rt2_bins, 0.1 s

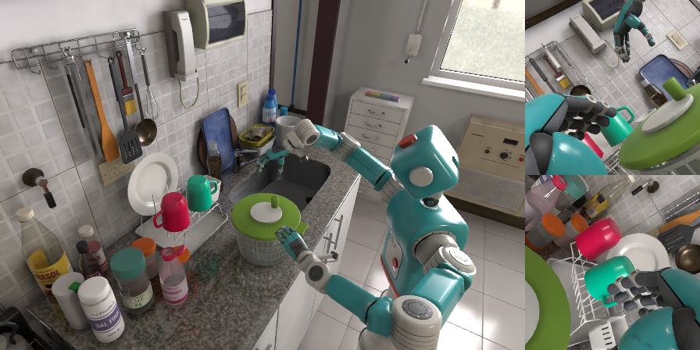R 433 -199 275, 21 4 -98, 97 15 21, 52, tips 10 0 82, 14 62 83, 3 62 83, -8 63 80, -19 62 71. L 386 8 192, 18 -74 -65, -45 53 -72, 56, tips 10 2 82, 14 -64 83, 3 -64 83, -8 -65 80, -19 -65 70. Camera 502 626 818, -5 -83 -56, -100 4 3

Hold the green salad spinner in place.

0 128 128 128 128 128 128 47 128 128 128 128 128 128 128 128 128 128 128 128 128 128 128 128 128 128 128 128 128 29 128 128 128 128 128 128 128 128 128 128 128 128 128 128 128
